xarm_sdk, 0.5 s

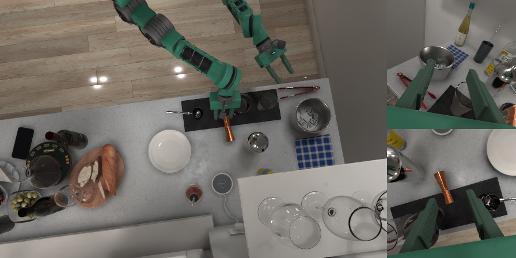R 630 -176 1109, 35 -21 -91, -50 -86 1, 50. L 648 113 1146, 96 5 -28, 5 -100 0, 56. Base. Camera 715 -380 2282, -10 6 -99, 57 82 0
right.set_servo_cartesian([630.1, -176.1, 1109.1, 179.7, -24.0, -30.0])
right.set_gripper_position(409)
left.set_servo_cartesian([648.2, 113.5, 1145.6, 179.6, -73.7, 3.3])
left.set_gripper_position(454)
base.move(0.0, 0.0, 0.0)

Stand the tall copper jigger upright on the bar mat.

right.set_servo_cartesian([630.3, -175.0, 1109.1, 179.8, -24.0, -30.0])
left.set_servo_cartesian([648.5, 114.5, 1145.8, 179.9, -73.7, 3.1])
base.move(16.8, -73.8, 7.0)
